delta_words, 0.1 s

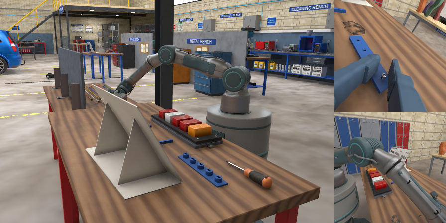R -341 406 1573, -32 41 -86, -95 -8 31, 21. Base. Camera 1301, 0 25 97, 100 -1 0

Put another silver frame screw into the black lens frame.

R right 1 down 1 B500500500
